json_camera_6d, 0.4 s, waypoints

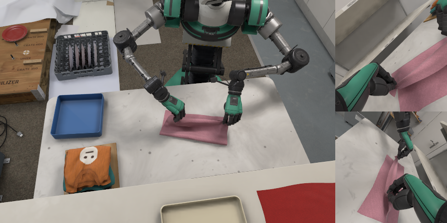R 37 15 1212, -3 59 80, 97 22 -12, 0, tips 14 47 120, 21 58 125, 4 57 124, -12 54 122, -28 55 110. L 272 48 1195, -5 73 69, 14 -67 72, 0, tips 13 -44 124, 22 -49 125, 1 -50 127, -13 -47 122, -28 -49 109. Base. Camera 1093, 2 -53 -85
{"right": {"position": [0.037, 0.015, 1.212], "rotation": [0.246, -0.775, 0.582, 0.969, 0.217, -0.121], "gripper": 0.000, "thumb": [0.014, 0.047, 0.120], "index": [0.021, 0.058, 0.125], "middle": [0.004, 0.057, 0.124], "ring": [-0.012, 0.054, 0.122], "little": [-0.028, 0.055, 0.110]}, "left": {"position": [0.272, 0.048, 1.195], "rotation": [-0.988, -0.137, 0.070, 0.145, -0.674, 0.724], "gripper": 0.000, "thumb": [0.013, -0.044, 0.124], "index": [0.022, -0.049, 0.125], "middle": [0.001, -0.050, 0.127], "ring": [-0.013, -0.047, 0.122], "little": [-0.028, -0.049, 0.109]}, "base": [0.000, 0.000, 0.000]}

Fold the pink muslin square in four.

{"right": {"position": [0.035, 0.016, 1.184], "rotation": [0.266, -0.751, 0.604, 0.963, 0.238, -0.128], "gripper": 0.000, "thumb": [0.018, 0.067, 0.109], "index": [0.020, 0.043, 0.118], "middle": [0.004, 0.050, 0.121], "ring": [-0.012, 0.054, 0.122], "little": [-0.028, 0.055, 0.110]}, "left": {"position": [0.269, 0.052, 1.171], "rotation": [-0.988, -0.138, 0.067, 0.143, -0.668, 0.730], "gripper": 0.000, "thumb": [0.019, -0.076, 0.108], "index": [0.018, -0.030, 0.116], "middle": [0.005, -0.039, 0.121], "ring": [-0.013, -0.048, 0.122], "little": [-0.027, -0.049, 0.109]}, "base": [0.000, 0.000, 0.000]}
